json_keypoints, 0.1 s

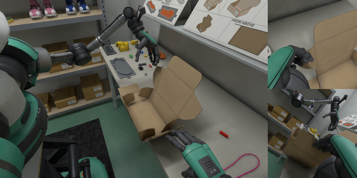R 490 -224 930, -2 58 -81, 0 81 58, 96, tips 15 -12 123, 21 106 124, 4 106 125, -13 107 122, -28 102 104. L 570 153 1053, -39 -49 -78, -92 17 35, 82, tips 15 1 124, 21 -93 125, 4 -98 125, -13 -97 121, -28 -92 108. Base. Camera 305 -367 1371, 27 72 -64, 92 -38 -4
{"right": {"points": [492.4, -293.7, 1027.3, 490.6, -271.0, 896.0, 490.3, -176.7, 963.6], "thumb": [15.0, -12.4, 122.9], "index": [20.8, 105.7, 124.2], "middle": [4.1, 106.4, 125.4], "ring": [-12.9, 106.6, 121.7], "little": [-27.5, 101.5, 103.8]}, "left": {"points": [615.9, 211.6, 1146.9, 522.7, 161.6, 1070.8, 616.4, 143.9, 1035.6], "thumb": [15.2, 1.3, 124.4], "index": [20.8, -92.7, 125.3], "middle": [4.2, -98.1, 125.3], "ring": [-12.5, -96.7, 121.3], "little": [-27.5, -92.0, 108.2]}, "base": [0.0, 0.0, 0.000]}

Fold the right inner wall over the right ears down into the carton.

{"right": {"points": [492.5, -293.6, 1027.3, 490.6, -270.9, 896.0, 490.3, -176.6, 963.5], "thumb": [15.1, -11.9, 122.8], "index": [20.9, 105.1, 123.8], "middle": [4.3, 106.1, 125.7], "ring": [-12.9, 106.7, 121.6], "little": [-27.9, 104.1, 102.4]}, "left": {"points": [636.6, 221.2, 1142.5, 550.1, 158.8, 1070.4, 636.3, 147.3, 1037.1], "thumb": [15.2, -3.7, 124.4], "index": [20.8, -87.7, 125.3], "middle": [4.2, -93.1, 125.3], "ring": [-12.5, -90.7, 121.3], "little": [-27.5, -88.0, 109.2]}, "base": [0.1, 0.0, 0.000]}
